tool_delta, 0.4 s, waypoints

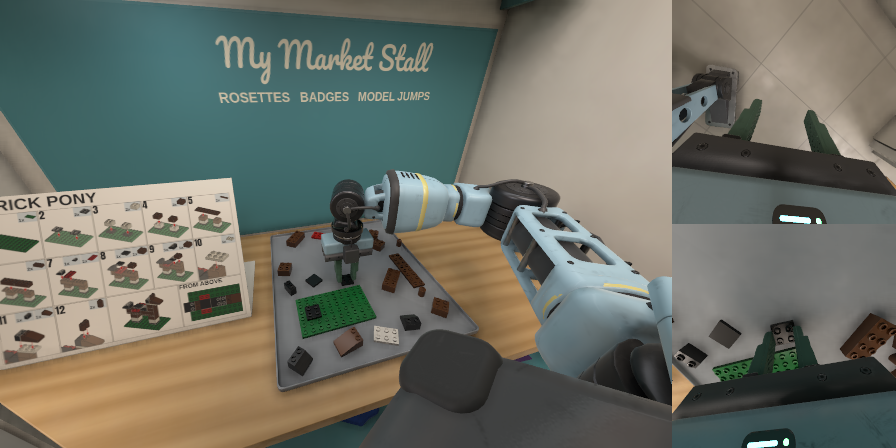R 26 403 418, 1 100 0, 97 -1 23, 27. L -92 1026 -413, 23 95 -22, -71 0 -70, 60. Base. Head -45 31. Camera 1286, 0 52 86, 100 0 0

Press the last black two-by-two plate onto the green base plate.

R500500504 B500500500
